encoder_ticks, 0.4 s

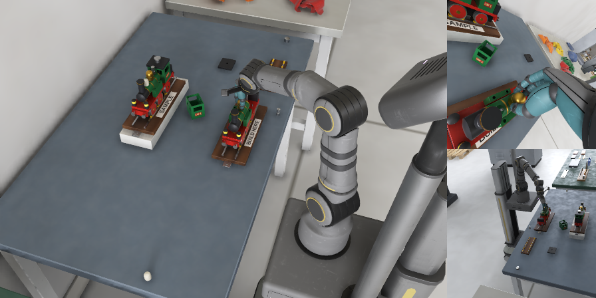R joints 39 1 0 113 -25 34 43, 384 -297 138, 2 2 -100, 43 -90 -1, 16, tips 11 25 104, 21 53 105, 4 54 105. Torso joints 465. Base. Camera 92 698 1061, 22 -64 -74, -95 -32 -1
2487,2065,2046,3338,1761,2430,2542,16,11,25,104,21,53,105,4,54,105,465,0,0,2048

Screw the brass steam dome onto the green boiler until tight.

2372,2247,2047,3114,1598,2879,3244,2,14,35,101,19,48,103,4,46,102,465,0,0,2048
